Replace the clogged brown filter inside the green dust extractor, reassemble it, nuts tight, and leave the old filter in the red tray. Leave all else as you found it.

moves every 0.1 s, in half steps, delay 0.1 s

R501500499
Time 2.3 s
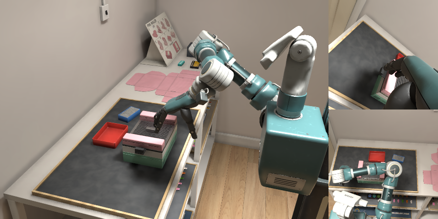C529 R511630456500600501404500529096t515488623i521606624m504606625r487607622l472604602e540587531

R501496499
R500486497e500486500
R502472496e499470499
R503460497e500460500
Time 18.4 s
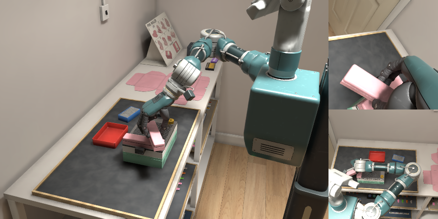C529 R495643470500600500401500486031t516525624i524571625m507571625r490543556l478542551e538590550

R498528408500556500500e393508378
R498552425500546500500e420524389
R499572446499532501500
R501582472500518500500
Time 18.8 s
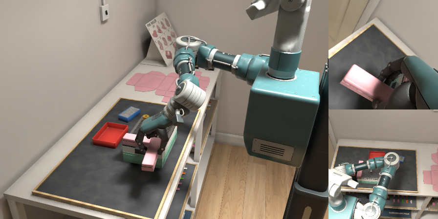C529 R494652452500600500403500523031t516525624i524571625m507571625r490543556l478542551e521596528

R500580489500506500500
R502572496e499540493
R503562497t503521494i498489497e500530494
R501550499
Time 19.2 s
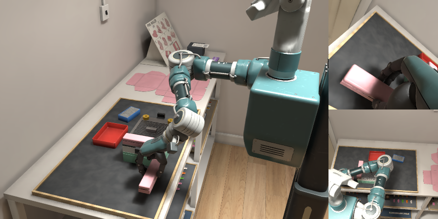C529 R494668450500600500404500528031t516525624i524571625m507571625r490543556l478542551e519605524

R501540499
R501526499
R501516499
R500508500
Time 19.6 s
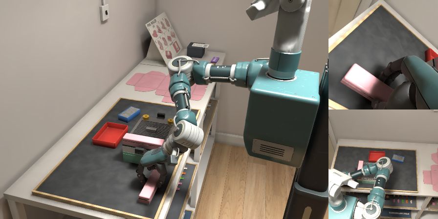C529 R494676450500600500404500528031t517525624i523571625m507570625r490543556l478542551e519609524

hold
R501500499
hold
Rt501520495i499490498
Rt501510498i500495499m500495499
Rt500499500i500501500m500500501
Rm500501500
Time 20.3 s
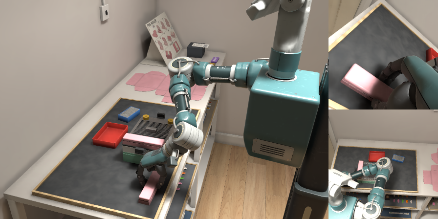C529 R494677450500600500404500528032t517524624i524571625m507571625r490543556l478542551e520609524

Rt500499500i500502500m500502500
Rt500499500i500502500m500502499
Rt500497500i500503500m500503500
Rt499494500i500504500m500504500r500499502l500499501
Ri500503500r500498506l501498505
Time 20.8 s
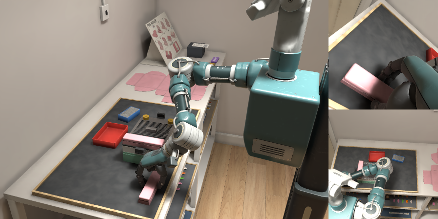C529 R494677450500600500404500528038t517521624i524575625m507574625r490543556l478542551e520610524

Rr500498504l500498504
Rr500497504
R501492499t499499500r500499505l501498503
R501482499
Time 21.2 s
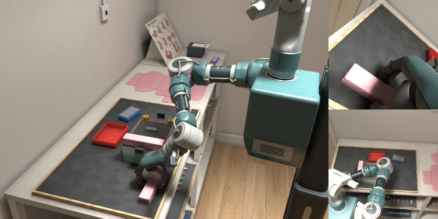C529 R494676450500600500404500528045t516517624i524577625m507577625r490539562l478539555e520609524

R501470499t499499500i500501500m500501500
R500464500500498500500r500500502l500500501
R498456510500486500500r500500501l500501501e509458524
R495448521501468501500e524448552
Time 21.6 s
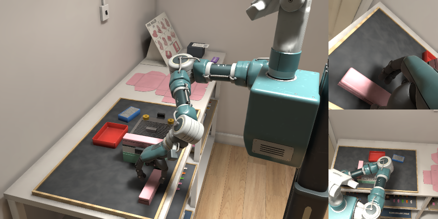C529 R493669451500600500403500524047t515516624i524578625m507578625r490540566l479538558e520604527

R492442535500452500500l500501501
R490438545501438499500
R487436551501430499500l500500501e581436597
R487438551500428500500e588438587
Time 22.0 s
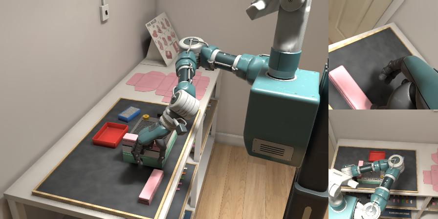C529 R491656461500600501402500480047t515516624i524578625m507578625r490540566l479539559e533591545

R487446548500430500500
R489460544500434500500e568460549
R487472542500438500500e551470531
R488486539500440500500e536496524
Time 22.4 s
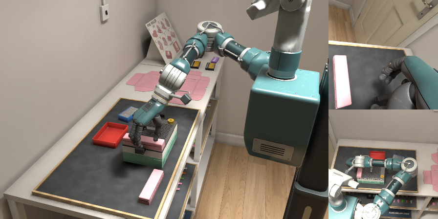C529 R489647470500600500420500440047t515516624i524578625m507578625r490540566l478539559e545583555

R488496539500442500500e523532522
R489504538500444500500e515552519
R492510538500444500500
R495512530500452500500
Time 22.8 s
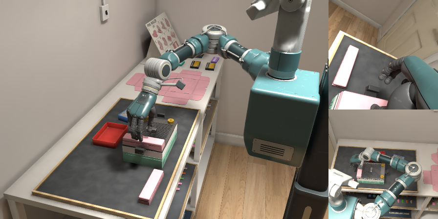C529 R485647480499600500456500410047t515516624i524578625m507578625r490540566l478539559e551590560

R495514518500466500500
R498512510501478499500
hold
hold
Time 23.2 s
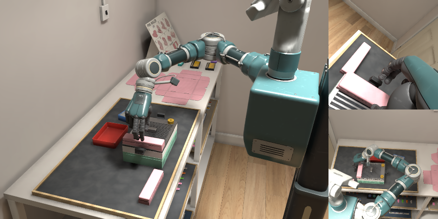C529 R484649484500600500473500404047t515516624i524578625m507578625r490540566l478539559e550595560

hold
R500508497
R499518499
R500524500
R501526499t500502500i500498500m500498500
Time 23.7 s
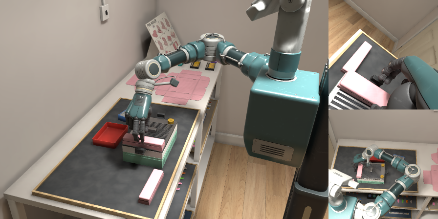C529 R484651484500600500472500404047t515516624i524578625m507578625r490540566l478539559e550596560

R503524497t500506500i500497500
R502518496t500502500i500498500
R500508497t501507499i500496499m500497499
Rt500498500i500501500m499500500
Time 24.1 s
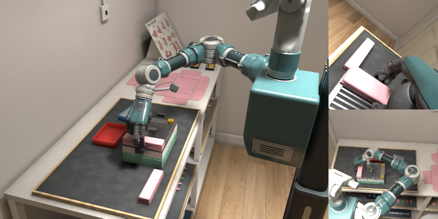C529 R484656484500600500472500404041t515519624i524575625m507576625r490540566l478539559e550598559

Ri500501500
Rt500500501i500499501m500499501
Rt500504500i500496500m500496500
Ri500495500
